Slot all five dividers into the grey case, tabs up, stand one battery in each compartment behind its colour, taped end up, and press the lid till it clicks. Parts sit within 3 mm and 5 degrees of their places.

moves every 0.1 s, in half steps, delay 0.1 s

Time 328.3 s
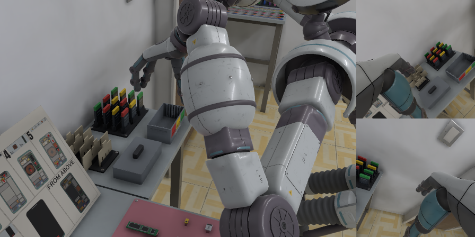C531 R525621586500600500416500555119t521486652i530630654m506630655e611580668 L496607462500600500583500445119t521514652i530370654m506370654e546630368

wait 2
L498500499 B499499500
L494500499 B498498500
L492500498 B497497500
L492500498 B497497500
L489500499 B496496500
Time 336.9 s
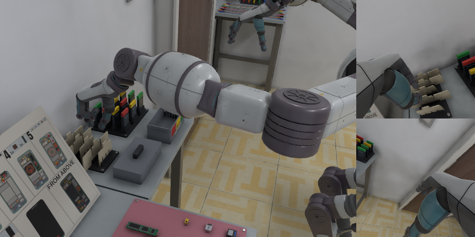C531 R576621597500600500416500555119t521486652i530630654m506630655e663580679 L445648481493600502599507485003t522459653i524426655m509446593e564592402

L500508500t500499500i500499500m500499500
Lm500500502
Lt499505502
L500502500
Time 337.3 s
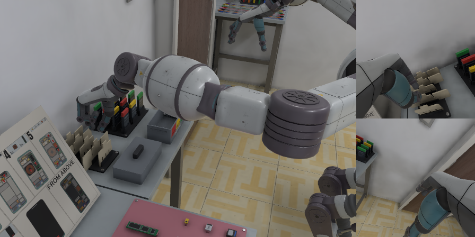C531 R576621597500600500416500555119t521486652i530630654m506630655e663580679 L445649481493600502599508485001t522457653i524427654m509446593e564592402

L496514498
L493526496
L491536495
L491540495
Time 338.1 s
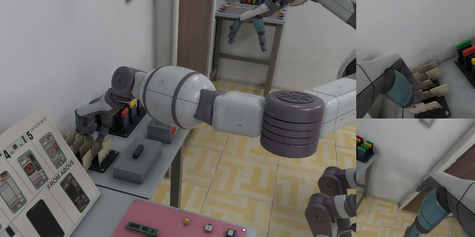C531 R576621597500600500416500555119t521486652i530630654m506630655e663580679 L443660480493600502599507485000t521456654i524427655m509446593e563593404

L500502500t500494500i501506500
Lt500495500i501507500
Lt501496499i501505499m500500499
Lt501494497i501507497m500500496
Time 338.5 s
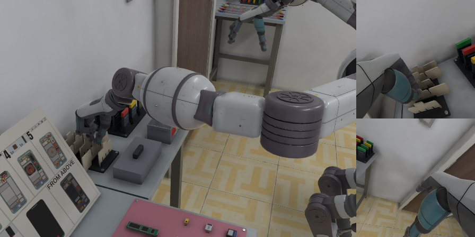C531 R576621597500600500416500555119t521486652i530630654m506630655e663580679 L443660480493600502599508485000t521451654i525432656m509446593e563593404

Lt501491496i501509496
Lm500500496
Lt501491497m500500496
Lm500500496
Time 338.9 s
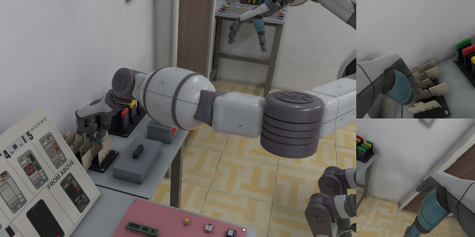C531 R576621597500600500416500555119t521486652i530630654m506630655e663580679 L443660480493600502599508485000t521451653i525432655m509446588e563593404

Lm500500496
hold
L500498500m500500496
L500482500
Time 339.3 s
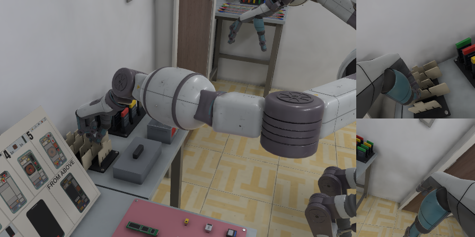C531 R576621597500600500416500555119t521486652i530630654m506630655e663580679 L443660480493600502599508485000t521451653i525432655m509446584e563593404

L500464500m500500496
L500440500e505496496
L502422501m500499498e504494497
L506406506
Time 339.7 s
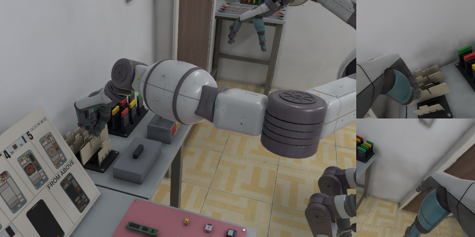C531 R576621597500600500416500555119t521486652i530630654m506630655e663580679 L443649480492600502599508485000t521451653i525432655m509445579e564592403

L516404517
L539430541
L564466563
L577492573
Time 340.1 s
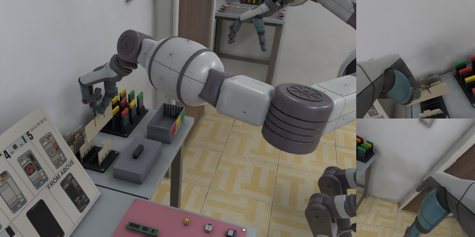C531 R576621597500600500416500555119t521486652i530630654m506630655e663580679 L451634488492600502599508485000t521451653i525432655m509445579e565589402

L578498575
L578500578
L578500578e492490511
L578500578501498498500e487492516
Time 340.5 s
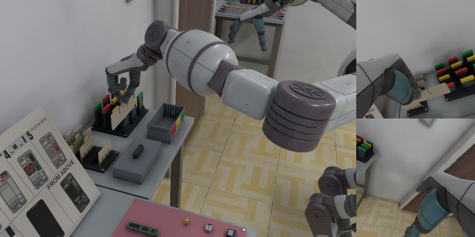C531 R576621597500600500416500555119t521486652i530630654m506630655e663580679 L468634504492600502599508486000t521451653i525432655m509445579e564587403

L579502576
L579500576
L578502575
L570510569
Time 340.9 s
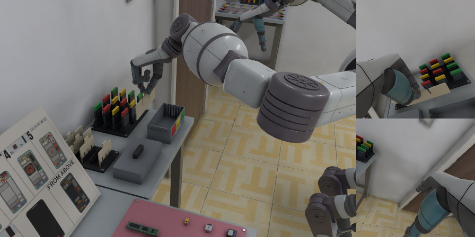C531 R576621597500600500416500555119t521486652i530630654m506630655e663580679 L482634518492600502599508487000t521451653i525432655m509445579e562585406

L559520559
L536528535
L513530514
L502522501
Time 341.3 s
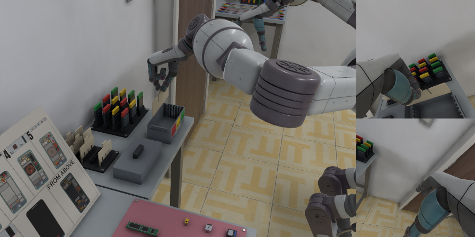C531 R576621597500600500416500555119t521486652i530630654m506630655e663580679 L493638528492600502599508487000t521451653i525432655m509445579e559580412

hold
hold
hold
hold
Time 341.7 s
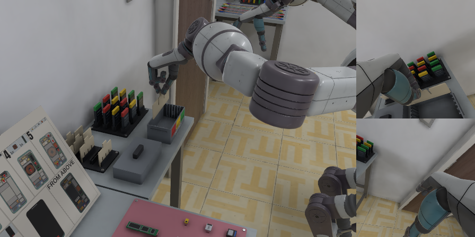C531 R576621597500600500416500555119t521486652i530630654m506630655e663580679 L493640528493600502599508486000t521451653i525432655m509445579e559581412

L501514498499500502500
L504526497500498504500
L505530498500498504500
L503526499
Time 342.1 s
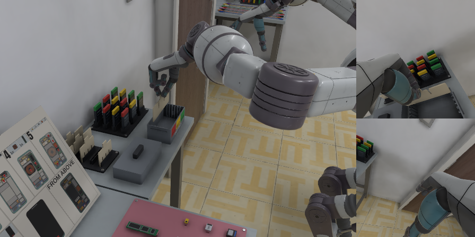C531 R576621597500600500416500555119t521486652i530630654m506630655e663580679 L494644528491600502599509487000t521451653i525432655m509445579e558581412

L500526500499500502500
L500528500e496512503
L500538500e496518500
L500548500
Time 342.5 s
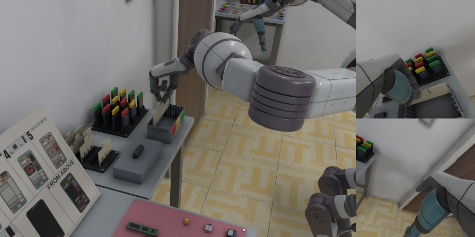C531 R576622597500600500416500555119t521486652i530630654m506630655e663581679 L494651528490599501599510487000t521451653i525432655m509445579e558584412

L500548500
L500544500
L500532500
L500522500
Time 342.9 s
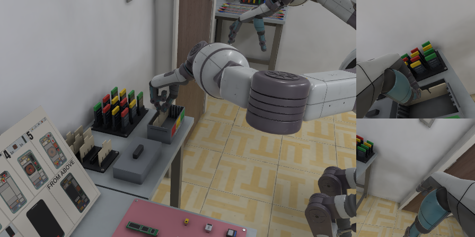C531 R576621597500600500416500555119t521486652i530630654m506630655e663580679 L494659528490599501599510487000t521451653i525432655m509445579e557586413

hold
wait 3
L500502500t501496499i501504499
Lt500501500i500501500
Li500499500
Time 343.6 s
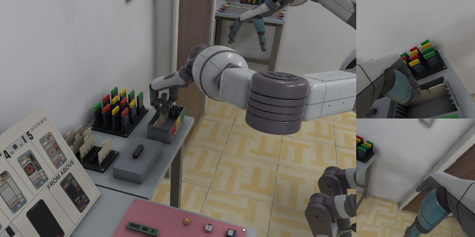C531 R576621597500600500416500555119t521486652i530630654m506630655e663580679 L494661528490599501599510487000t521451653i525432655m509445579e556586413

Lt500501500
Li500499500
Lt500501500i500499500
Lt500502500i499498500
hold
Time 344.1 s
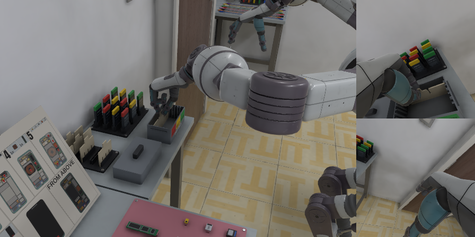C531 R576621597500600500416500555119t521486652i530630654m506630655e663580679 L494661528490599501599510487000t521453653i525430655m509445579e556586413

Li500498500m500500502
Lt501502500
L500494500i500499500m500501508
L500482500m500501505
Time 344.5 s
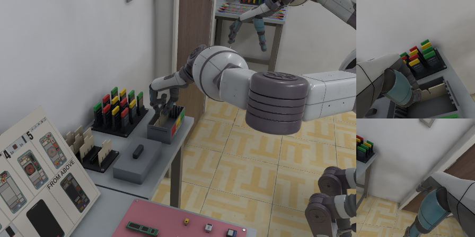C531 R576621597500600500416500555119t521486652i530630654m506630655e663580679 L494661528490599501599510487000t521455653i524428655m509445581e556586413

L500466500t500501500m500503506
L498450499499502497500m500502505
L482446488500502496500t500503500i500497500
L452452467500502496500
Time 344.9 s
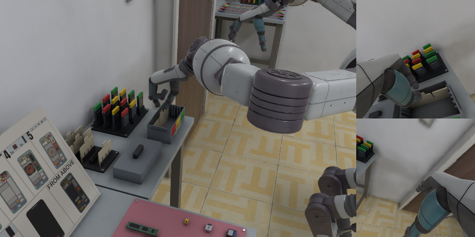C531 R576621597500600500416500555119t521486652i530630654m506630655e663580679 L492652527491600501599509486000t522457653i524427655m509448590e558584412

L424468451m500499502
L409486440501500498500e511514483
L406498439m500499502e507516488
L404502438m500499502e505512491
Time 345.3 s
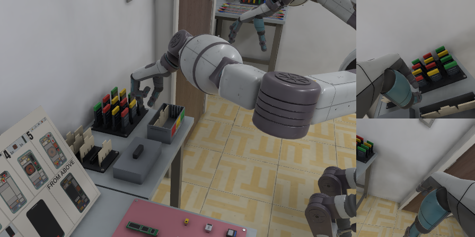C531 R576621597500600500416500555119t521486652i530630654m506630655e663581679 L475648516494600502599507486002t522459653i524425655m509447592e560586408

L406500439m500499501e498508499
L406500439
L404500438
L405502436499500502500
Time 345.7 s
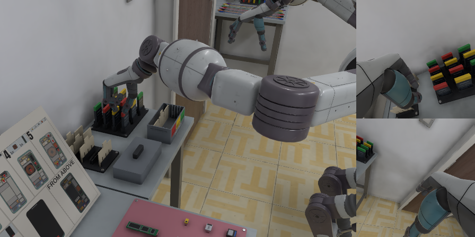C531 R576621597499600500416500555119t521486652i530630654m506630655e663580679 L455648503494600502599507486003t522459653i524425655m509446593e559587409

L404502438
L406502439
L413508442e480506525
L423522450e482508525
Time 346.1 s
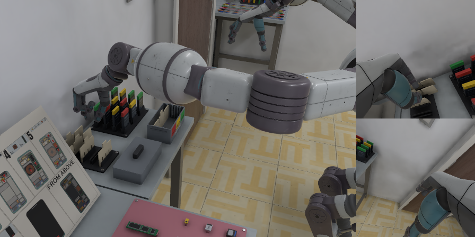C531 R576621597499600500416500555119t521486652i530630654m506630655e663580679 L435648490494600502599506486003t522459653i524425655m509446593e556586414

L445536464e483506523
L473536483e493508510
L493528496
L501514503
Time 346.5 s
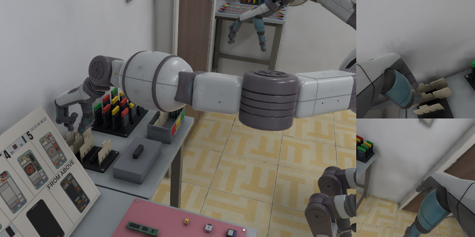C531 R576621597500600500416500555119t521486652i530630654m506630655e663580679 L428655485493600502599507486003t522459653i524425655m509446593e553588417

hold
hold
L500500500
L500504500
L500514500
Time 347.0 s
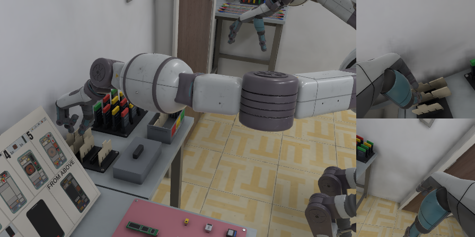C531 R576621597500600500416500555119t521486652i530630654m506630655e663580679 L428655486493600502599507486003t522459653i524425655m509446593e553588417

L500522500
L500522500
L500516500t500498500i500503500
L500510500t500496500i500505500
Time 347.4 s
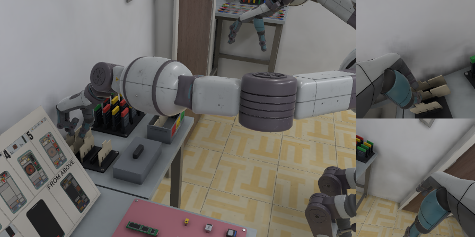C531 R576621597500600500416500555119t521486652i530630654m506630655e663580679 L428659485493600502599507486003t522459653i524425655m509446593e553588418

Li500505500
Lt500496500i501505500
Lt500497500i501505500
Lt500497500i501505500
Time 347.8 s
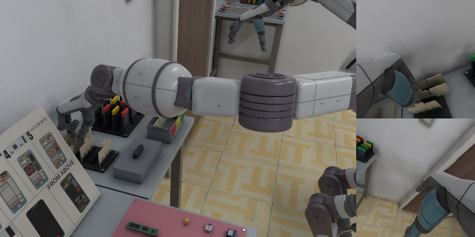C531 R576621597500600500416500555119t521486652i530630654m506630655e663580679 L428660485493600502599507486000t522455653i524430655m509446593e553589418

Lt499496500
Lt500498499i500503498
Lt501495498i501507497m500500497
Lt501492497i501509496m500501496
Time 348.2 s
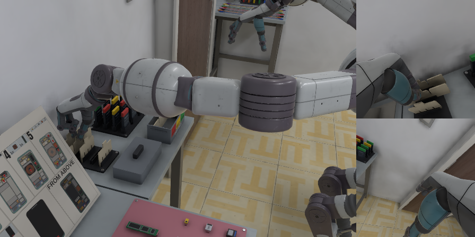C531 R576621597500600500416500555119t521486652i530630654m506630655e663580679 L428660485493600502599507486000t521453653i525433655m509446593e553589418

Lm500500496
Lm500500496
Lm500500496
L500490500m500500496
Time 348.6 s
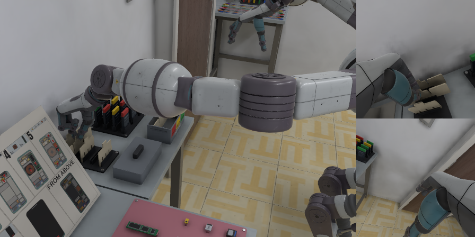C531 R576621597500600500416500555119t521486652i530630654m506630655e663580679 L428660485493600502599507486000t522452653i525434655m509446587e553589418

L500474500
L500452500m500500496
L500430500
L504410505m500500496
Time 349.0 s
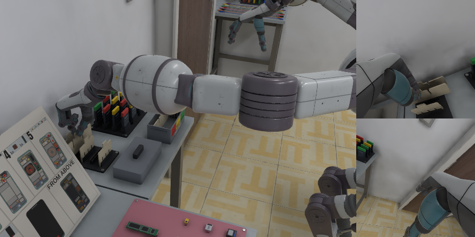C531 R576621597500600500416500555119t521486652i530630654m506630655e663580679 L428653485493600502599507486000t522452653i525434655m509446582e554586417

L513400509
L534416521m500499498
L565452539e521496473
L586482551e521508468
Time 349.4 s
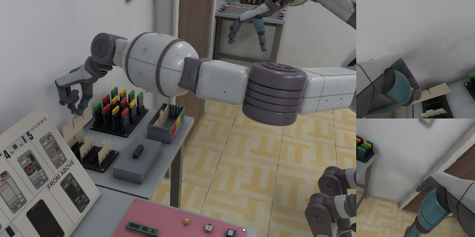C531 R576621597500600500416500555119t521486652i530630654m506630655e663580679 L433635488492600502599508486000t522452653i525434655m509445579e557582414

L593498554
L597500556
L599502557
L596500558
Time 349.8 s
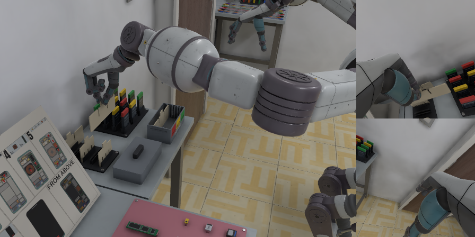C531 R576621597500600500416500555119t521486652i530630654m506630655e663580679 L453634500492600502599508486000t522452653i525434655m509445579e561584408

L596502558
L596502558499498497500
L597502556e500500500
L596502558
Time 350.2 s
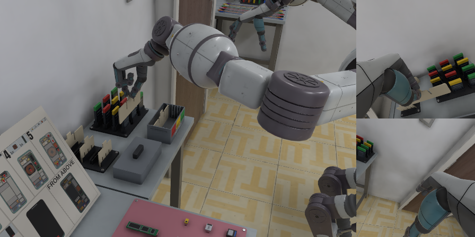C531 R576621597500600500416500555119t521486652i530630654m506630655e663580679 L470634510492600501599508487000t522452653i525434655m509445579e562584406

L597504556
L591506555
L582518550
L560530536
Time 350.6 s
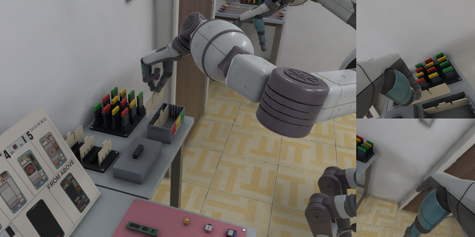C531 R576621597500600500416500555119t521486652i530630654m506630655e663580679 L492635523492600501599508487000t522452653i525434655m509445579e561581409

L529536518
L507530504
hold
hold
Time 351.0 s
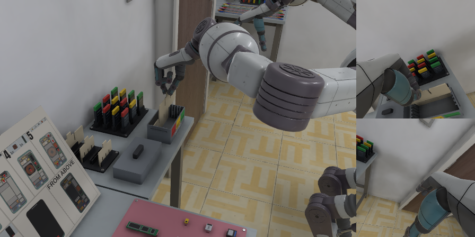C531 R576621597500600500416500555119t521486652i530630654m506630655e663580679 L498641526493600501599507487000t522452653i525434655m509445579e560581410

hold
hold
L500512500
L498524499500498500500
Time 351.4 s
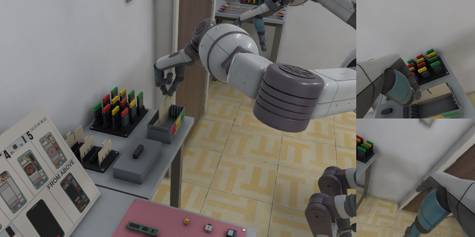C531 R576621597500600500416500555119t521486652i530630654m506630655e663580679 L498641526493600501599507487000t522452653i525434655m509445579e560581410

L498528499
L500524500
L502524501
L502526501e496516498
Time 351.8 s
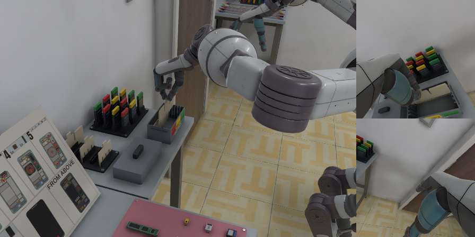C531 R576621597500600500416500555119t521486652i530630654m506630655e663580679 L498646526493600501599507488000t522452653i525434655m509445579e560582410

L500534500e495518502
L500544500e496514500
L500542500e496506503
L502536501e496506503
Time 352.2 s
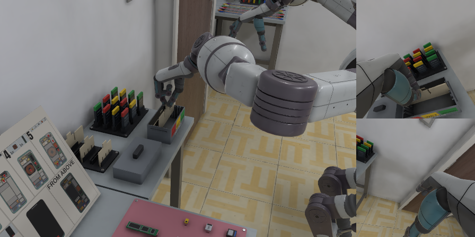C531 R576621597500600500416500555119t521486652i530630654m506630655e663580679 L498654526493600501599507488000t522452653i525434655m509445579e558585411

L500526500
L500518500
L500508500
Lt501492498i501507498m500499500
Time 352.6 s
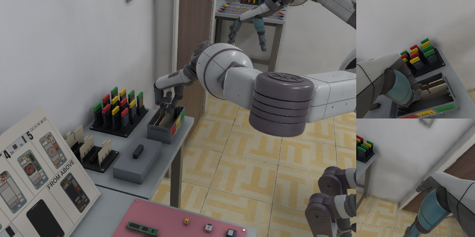C531 R576621597500600500416500555119t521486652i530630654m506630655e663580679 L498659526493600501599507488000t522452653i525434655m509445579e558586411

hold
L500500500
Lt501494498i501506498
Lt500498499i500502499
